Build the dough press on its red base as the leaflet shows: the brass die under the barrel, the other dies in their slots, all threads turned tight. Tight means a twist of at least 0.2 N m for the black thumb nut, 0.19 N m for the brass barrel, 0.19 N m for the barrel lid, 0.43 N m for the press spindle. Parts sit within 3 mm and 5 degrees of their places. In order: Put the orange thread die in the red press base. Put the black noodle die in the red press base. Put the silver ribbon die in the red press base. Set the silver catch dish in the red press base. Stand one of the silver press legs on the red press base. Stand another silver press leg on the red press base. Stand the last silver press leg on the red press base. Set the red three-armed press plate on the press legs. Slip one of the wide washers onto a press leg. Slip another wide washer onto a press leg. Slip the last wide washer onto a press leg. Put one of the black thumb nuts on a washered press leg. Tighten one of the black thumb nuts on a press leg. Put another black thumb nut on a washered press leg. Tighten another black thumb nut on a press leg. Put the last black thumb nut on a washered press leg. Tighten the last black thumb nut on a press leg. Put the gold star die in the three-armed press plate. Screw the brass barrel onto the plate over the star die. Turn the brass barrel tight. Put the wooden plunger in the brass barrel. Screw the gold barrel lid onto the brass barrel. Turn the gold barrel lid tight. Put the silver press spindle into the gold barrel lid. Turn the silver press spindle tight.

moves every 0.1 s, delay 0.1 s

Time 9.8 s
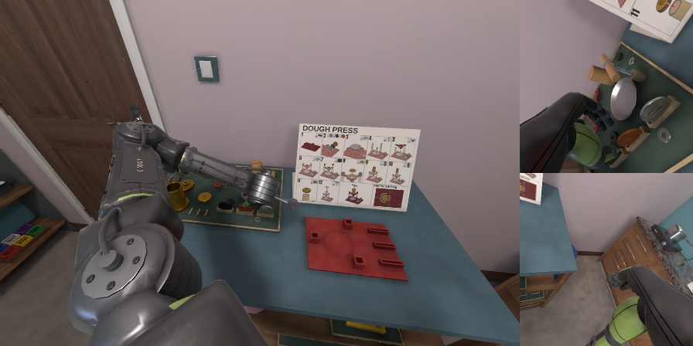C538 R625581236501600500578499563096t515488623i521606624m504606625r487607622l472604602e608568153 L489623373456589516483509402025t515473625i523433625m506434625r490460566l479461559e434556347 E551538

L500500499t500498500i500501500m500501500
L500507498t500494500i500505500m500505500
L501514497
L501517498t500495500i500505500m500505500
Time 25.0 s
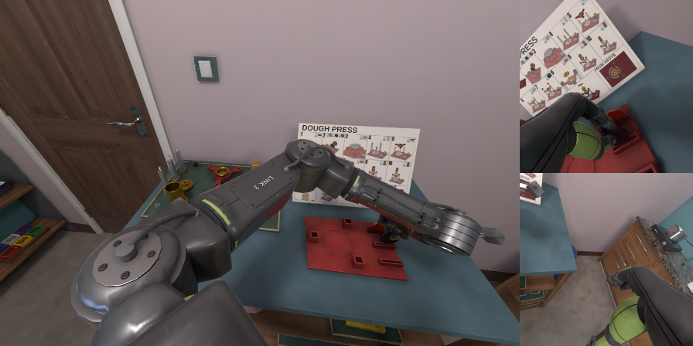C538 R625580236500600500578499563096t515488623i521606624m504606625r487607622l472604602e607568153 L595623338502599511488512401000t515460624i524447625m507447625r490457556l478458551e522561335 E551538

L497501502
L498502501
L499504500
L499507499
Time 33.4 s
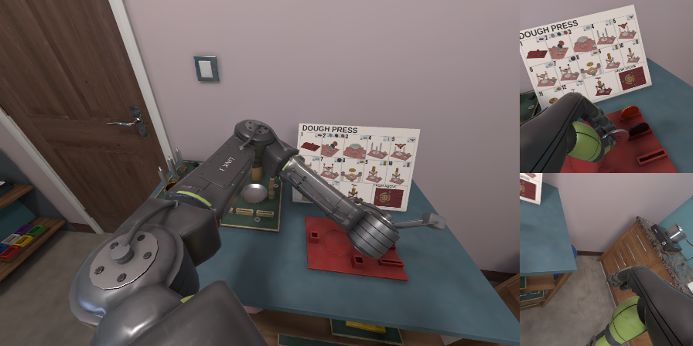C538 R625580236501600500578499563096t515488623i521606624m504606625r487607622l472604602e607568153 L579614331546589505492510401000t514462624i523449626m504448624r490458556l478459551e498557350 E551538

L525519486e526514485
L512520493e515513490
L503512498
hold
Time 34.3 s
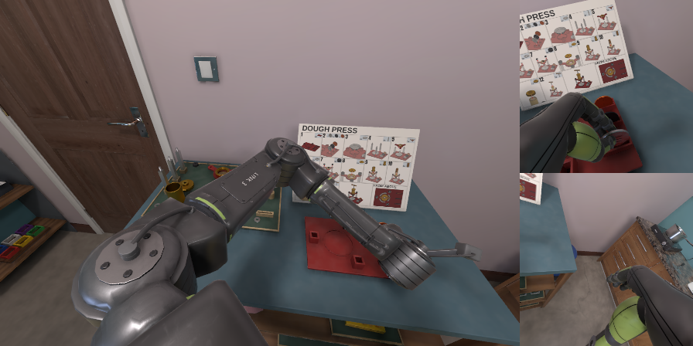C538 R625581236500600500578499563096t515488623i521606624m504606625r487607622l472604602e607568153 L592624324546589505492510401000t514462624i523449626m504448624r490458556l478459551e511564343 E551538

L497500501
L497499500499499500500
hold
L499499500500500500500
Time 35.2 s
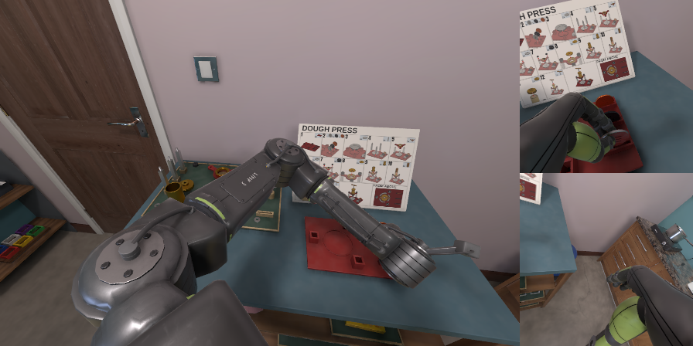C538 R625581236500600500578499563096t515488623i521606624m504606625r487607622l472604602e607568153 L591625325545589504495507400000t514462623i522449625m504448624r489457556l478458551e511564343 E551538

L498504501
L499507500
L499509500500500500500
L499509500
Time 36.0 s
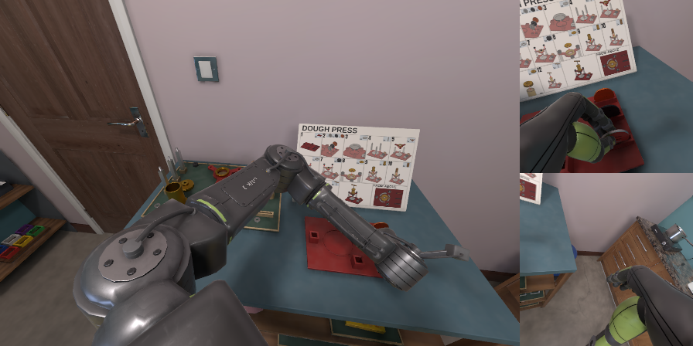C538 R625581236500600500578499563096t515488623i521606624m504606625r487607622l472604602e607568153 L591630325546589504496506400000t514462623i522449625m504448624r489457556l478458551e511568342 E551538

hold
hold
L500498500
hold
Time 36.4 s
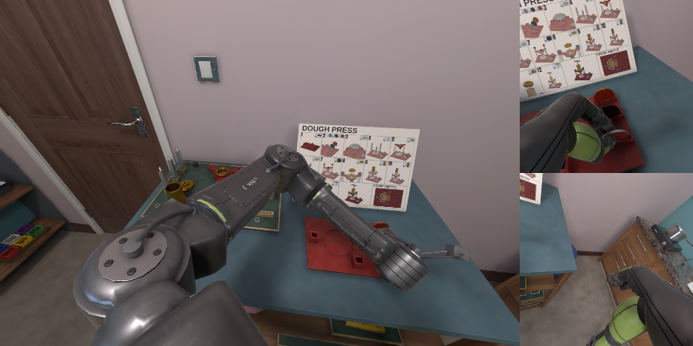C538 R625581236500600500578499563096t515488623i521606624m504606625r487607622l472604602e607568153 L591630325546589504496506400000t514462623i522449625m504448624r489457556l478458551e511568342 E551538

L500498500
L500499500
hold
hold
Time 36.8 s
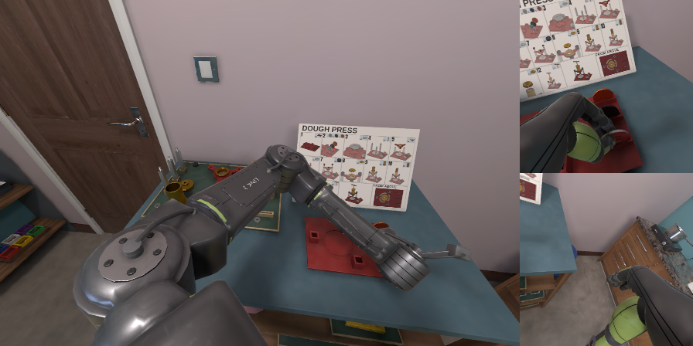C538 R625581236500600500578499563096t515488623i521606624m504606625r487607622l472604602e607568153 L592630325546589504496506400000t514462623i522449625m504448624r489457556l478458551e511568342 E551538

hold
Lt501488496i499507497m501505498
Lt501500500i500501500m500501500
Lt500502500i500498500m500498500
Lt500504500i500496500m499496500
L499493500t500509500i500490500m499489500r500501502l500501501
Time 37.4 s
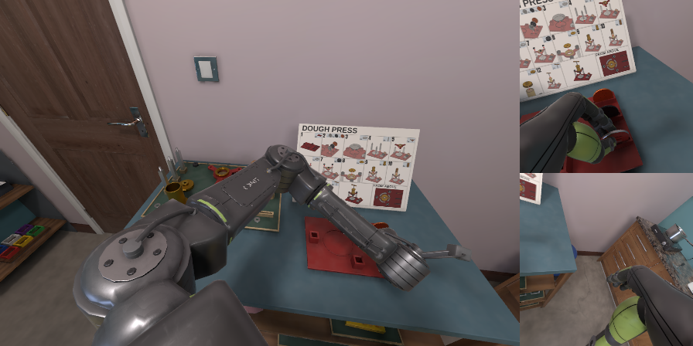C538 R625581236500600500578499563096t515488623i521606624m504606625r487607622l472604602e607568153 L592630325546589504496506400002t514464624i522447625m505446625r489457556l478458551e511568342 E551538

L499486500t501509500i501487500m501489500r501503503l501502505e501490501
L498484500t501505500i501491500r500502506l501501503
L498486500r500501504l501501505
L499491500t501499501i501499500l501501504
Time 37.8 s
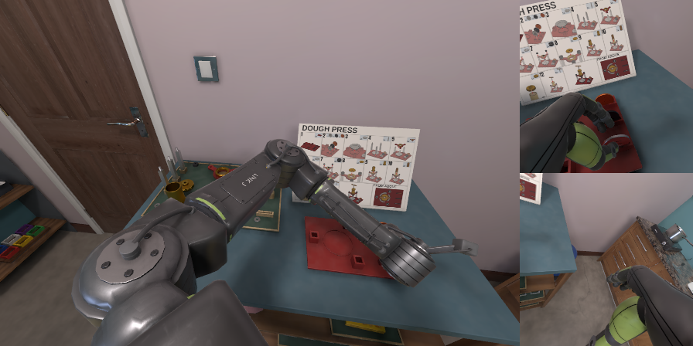C538 R625581236500600500578499563096t515488623i521606624m504606625r487607622l472604602e607568153 L592625325546589504496507400022t514472624i523435625m505435625r490460560l478460555e511565343 E551538

Lm501500501r500500502
Lr500500502l500500502
Lr500500502l500500502
L498497500t500497500i500503500m500504500r500500503
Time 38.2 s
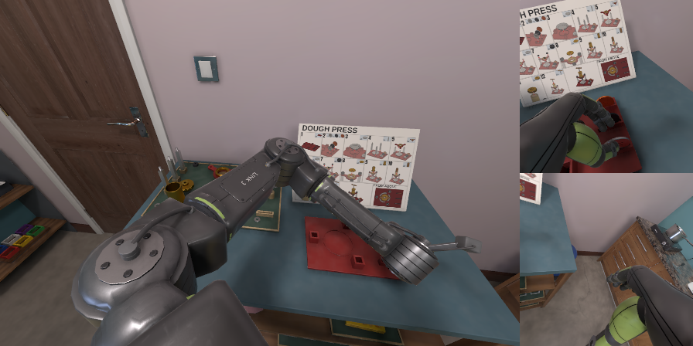C538 R625581236500600500578499563096t515488623i521606624m504606625r487607622l472604602e607568153 L592624325546589504496506400022t515472625i524435625m506435626r490460563l478461559e511564343 E551538

L496486502t500493498i500503499m500504498r500500502l501500500
L493473505499500500500t500497500i500503500m500503500r500500502l501500500
L484464513497499501500t500492498i500503499m500504499r500500499l500500499e481478512
Re500500500 L475462521495498502500t500501501i500501501m500500501r500500501l500501500e470476516
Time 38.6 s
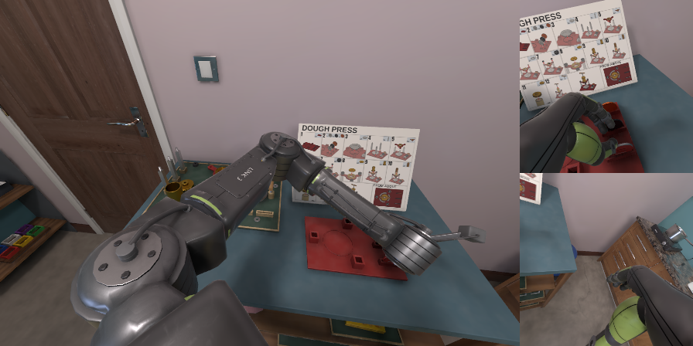C538 R625581236500600500578499563096t515488623i521606624m504606625r487607622l472604602e607568153 L590616327545589503496505400013t515467624i524438625m506438625r490460566l479461559e509561344 E551538

L468466527494497502500l500500501e460480518
L464473530493497503500t500504501r500500501l500500501e454485517
L462478532493498503500e451490514
L461482532493498503500e449494511
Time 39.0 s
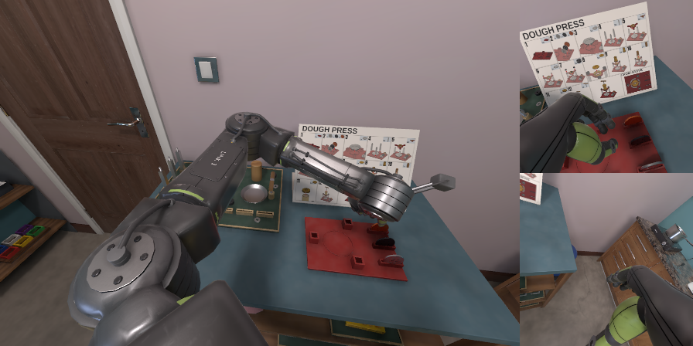C538 R625581236500600500578500563096t515488623i521606624m504606625r487607622l472604602e607568153 L576603338542591496500495400014t515468624i524439626m506439625r490460566l478461560e492552352 E551538

L460485533493497503500e450494507
L460488534493497503500e452495503
L459490535492497503500
L458492535492497504500
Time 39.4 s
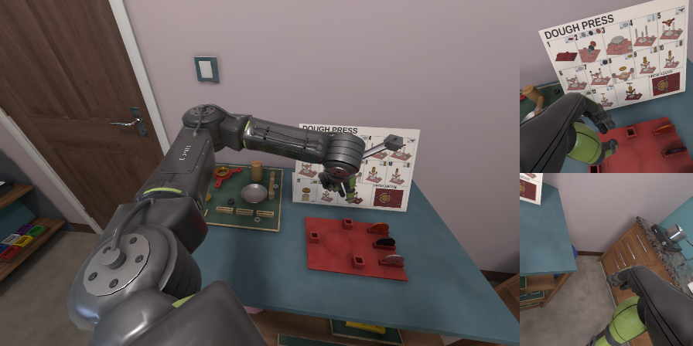C538 R625581236500600500578499563096t515488623i521606624m504606625r487607622l472604602e607568153 L559597353539591487505485401014t515468624i524439626m506439626r490460566l478461560e470550355 E551538

L459493535492497504500
L459495535492496504500
L458497535493496504500
L458499535493497504500
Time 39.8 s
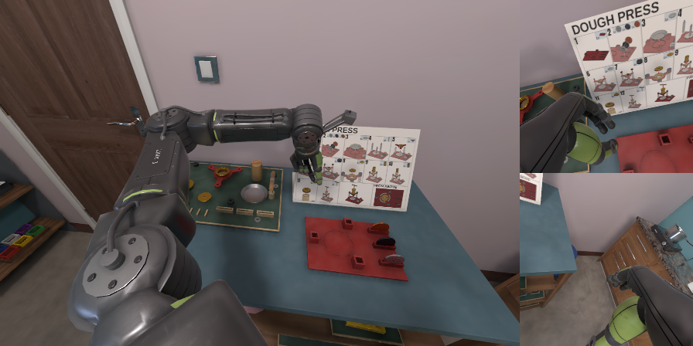C538 R625581236501600500578499563096t515488623i521606624m504606625r487607622l472604602e607568153 L540594368535591478511473404014t515468624i524439626m506439626r490460566l478461560e452551353 E551538

L459501534492497504500
L459503534492497504500
L459505534493497504500e486499494
L459507534493497504500
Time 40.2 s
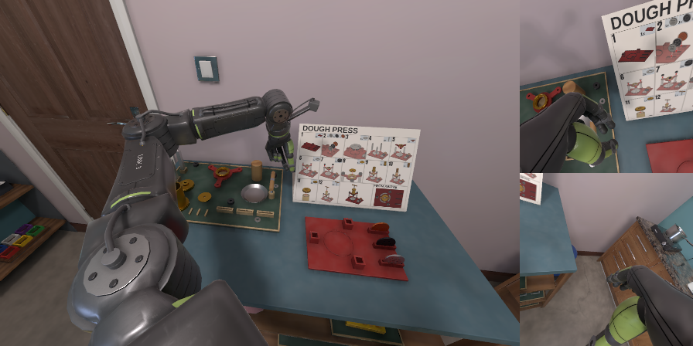C538 R625581236501600500578499563096t515488623i521606624m504606625r487607622l472604602e607568153 L522596383530590468517462409014t515468624i524439626m506439626r490460566l478461560e441553350 E551538

L460510533494497504500
L460514532494497505500
L462518531494497505500
L464522530494497505500
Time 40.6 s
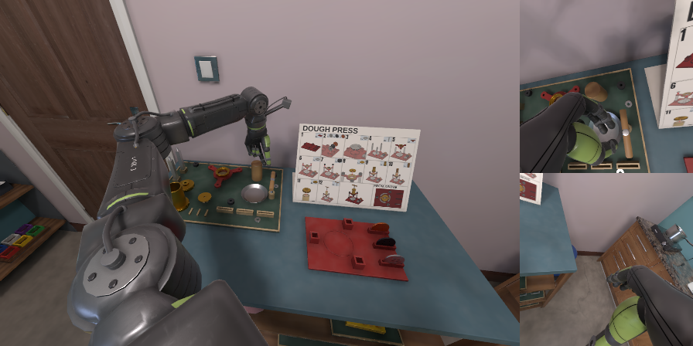C538 R625581236501600500578499563096t515488623i521606624m504606625r487607622l472604602e608568153 L505601398526588460523454414014t515468624i524439626m506439626r490460566l478461560e437554348 E551538

L467529527494497504500
L471534523495497504500
L477540518496498504500
L483543513496498504500
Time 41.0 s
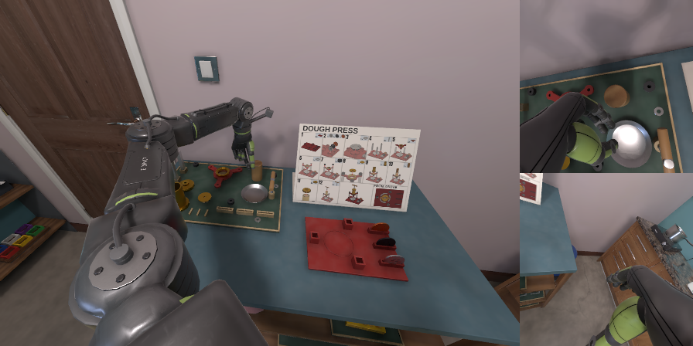C538 R625581236501600500578499563096t515488623i521606624m504606625r487607622l472604602e608568153 L491615409523585452530447420014t515468624i524439626m506439626r490460566l478461560e441556350 E551538

L490538507e515508506
L496528502500499501500
L499514500
hold
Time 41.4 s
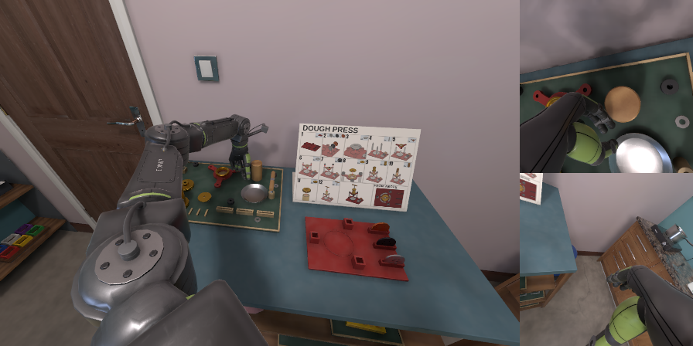C538 R625580236501600500578499563096t515488623i521606624m504606625r487607622l472604602e607568152 L487631412521584450533445423014t515468624i524439626m506439626r490460566l478461560e447560351 E551538

L500498499500500500500
L500498499
hold
hold
hold
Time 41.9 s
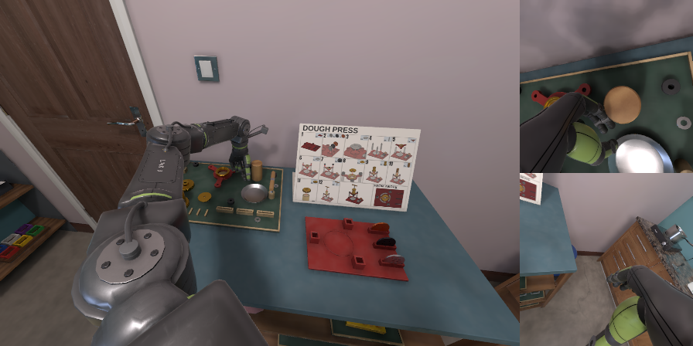C538 R625580236501600500578499563096t515488623i521606624m504606625r487607622l472604602e608568153 L487631412521584450533445423014t515468624i524439626m506439626r490460566l478461560e447560352 E551538

L500498498
L501498497
hold
hold
L500498499
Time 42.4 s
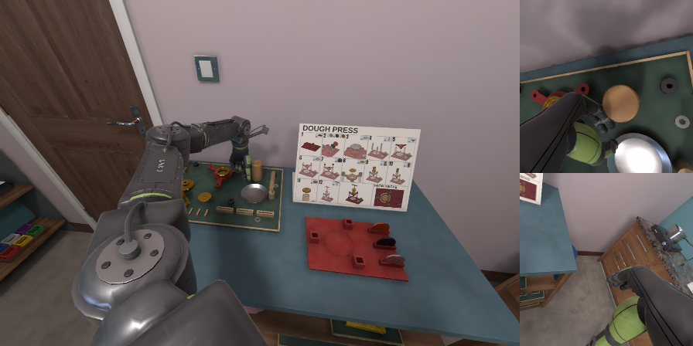C538 R625580236501600500578499563096t515488623i521606624m504606625r487607622l472604602e608568153 L487631412521584450533445423014t515468624i524439626m506439626r490460566l478461560e447560352 E551538

hold
L501501497
L503506493
L505510491
L504512490
L503510492
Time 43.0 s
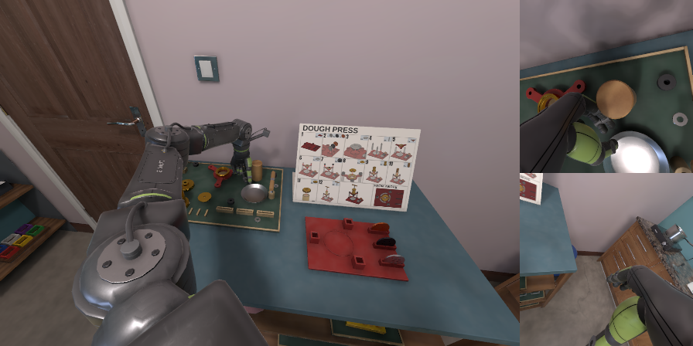C538 R625580236501600500578499563096t515488623i521606624m504606625r487607622l472604602e608568153 L489634410521584450533445423014t515468624i524439626m506439626r490460566l478461560e446561351 E551538

L501504496
hold
Li500499500
hold
Lt500494500i500506500m500505500
Lt500495500i500506500
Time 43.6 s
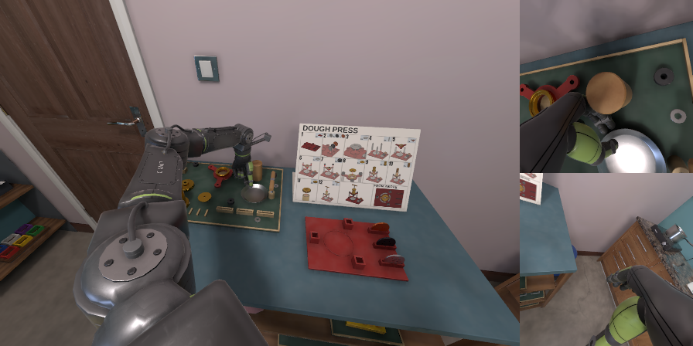C538 R625580236501600500578499563096t515488623i521606624m504606625r487607622l472604602e608568153 L490637408521584450533445423014t515468624i524439626m506439626r490460566l478461560e446561351 E551538

Lt500495500i500507500m500506500
Lt500495500i500507500m500506500
Lt500495500m500506500
Lt500495500
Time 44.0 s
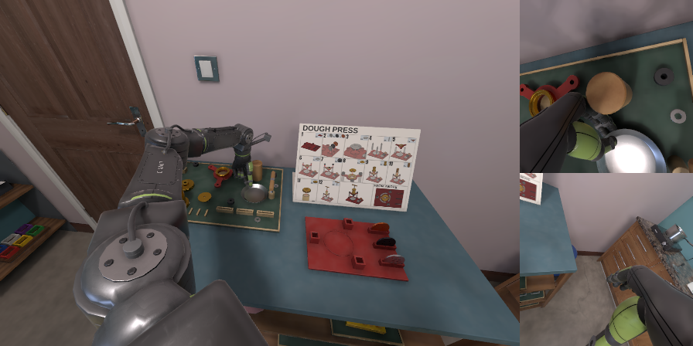C538 R625580236501600500578499563096t515488623i521606624m504606625r487607622l472604602e608568153 L490637408521584450533445423002t515462625i524446626m506445626r490460566l478461560e446561351 E551538

Lt501490496i498506497m500504497r500500499l501500499
Lt502480491i497511495m499509494r500500497l501500497
Lt503471485i496515493m498513491
Lt503473487r500500497l501500497
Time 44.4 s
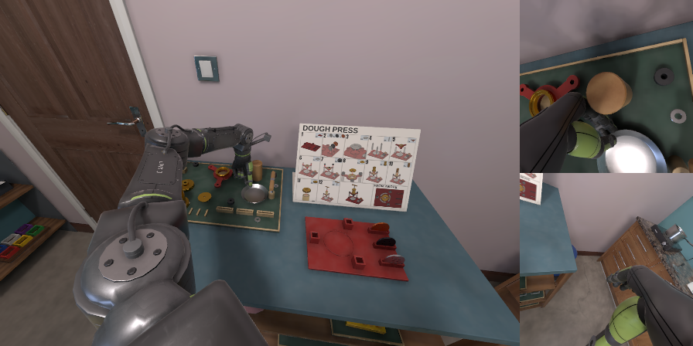C538 R625580236501600500578499563096t515488623i521606624m504606625r487607622l472604602e608568153 L490637408521584450533445423000t515461624i524448626m507447625r490460565l479461559e446561351 E551538

Lr500500497l501499497
Lm504512494
Li494515493r500500497l500500498
Lr500500497l500500498
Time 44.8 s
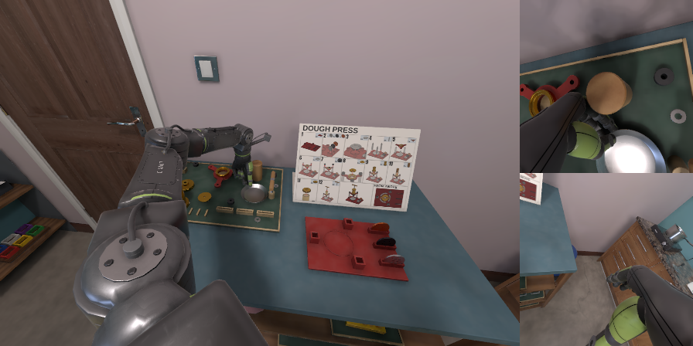C538 R625580236501600500578499563096t515488623i521606624m504606625r487607622l472604602e608568153 L490637408521584450533445423000t515459624i525449626m503448624r490460561l479460555e446561351 E551538

hold
L500494499t501474488i502517493m499511494r500499498l500499498
L500484499
L500475499
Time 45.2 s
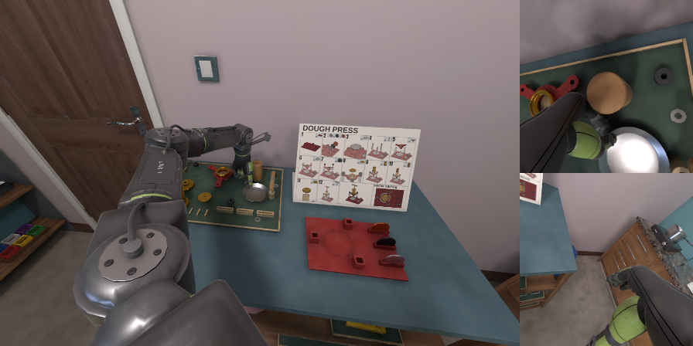C538 R625580236501600500578499563096t515488623i521606624m504606625r487607622l472604602e608568153 L490636408521584450532445423000t517459624i517448625m507449625r490460558l479460553e446561351 E551538

L500471498t499473487m498510494r500499499l500499499
L500466498
L501459498
L504452496499500500500t498471486i502513494r499499499l500499499
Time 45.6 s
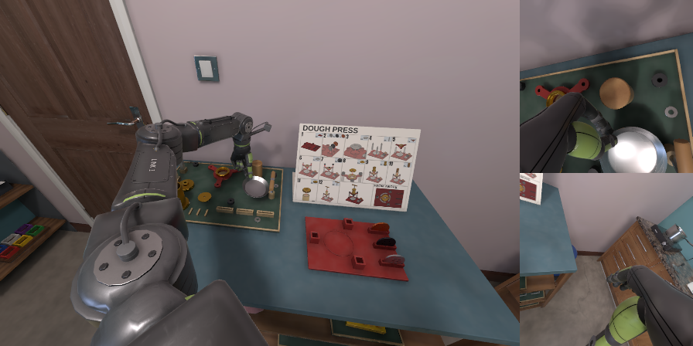C538 R625580236501600500578499563096t515488623i521606624m504606625r487607622l472604602e608568153 L490624408521584450533446423000t517462625i518450625m508451624r490459557l478459552e443558350 E551538

L507447494498500500500
L511447490498500499500t497471487i500512495r500499499e505486502
L517449486498501499500i497508496m496512493e506485501
L524456480498501499500e510486503
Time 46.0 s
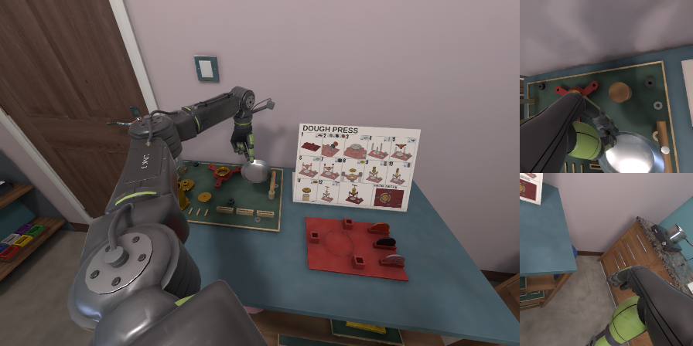C538 R625581236501600500578499563096t515488623i521606624m504606625r487607622l472604602e608568153 L493603405522583449533444424000t514461624i525451625m509448625r490458556l478458551e443553350 E551538

L531465474498501499500t501472487i498509496
L537476469497500499500
L541488466497500499500
L542499466
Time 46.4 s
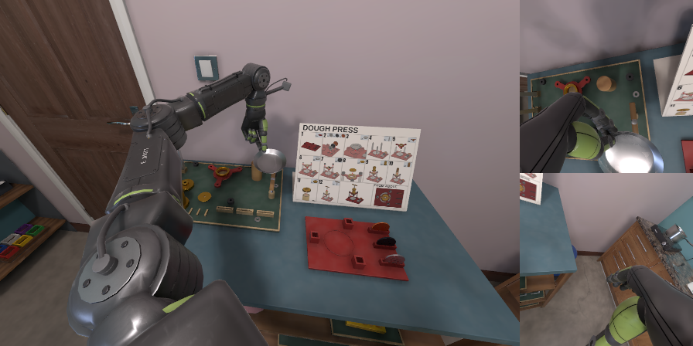C538 R625580236501600500578499563096t515488623i521606624m504606625r487607622l472604602e608568153 L506587395523581446531442425000t513461624i524450625m509448625r490457556l478458551e447548351 E551538

L541507466498501499500t502472487m496514492
L541512466497501499500
L540516467497500499500e520500504
L539519468498500499500
